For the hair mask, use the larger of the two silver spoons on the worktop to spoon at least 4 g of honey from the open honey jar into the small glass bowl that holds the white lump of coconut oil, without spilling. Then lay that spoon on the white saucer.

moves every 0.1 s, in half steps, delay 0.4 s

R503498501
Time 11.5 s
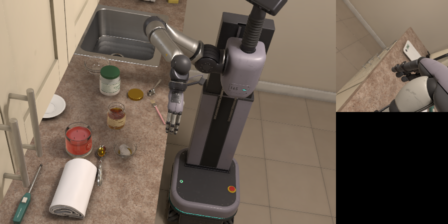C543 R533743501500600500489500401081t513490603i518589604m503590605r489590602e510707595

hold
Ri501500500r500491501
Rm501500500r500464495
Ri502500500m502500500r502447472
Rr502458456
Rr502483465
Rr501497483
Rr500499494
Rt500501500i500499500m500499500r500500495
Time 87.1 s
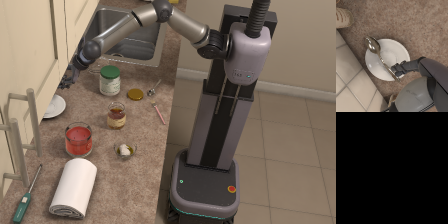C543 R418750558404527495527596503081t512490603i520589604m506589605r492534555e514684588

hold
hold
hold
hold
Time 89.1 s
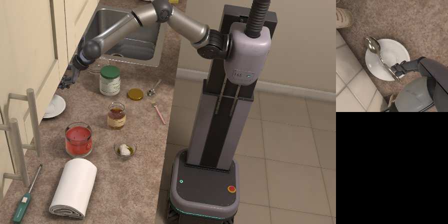C543 R418750558404527495527596503081t512490603i520589604m506589605r492534555e514684588

done
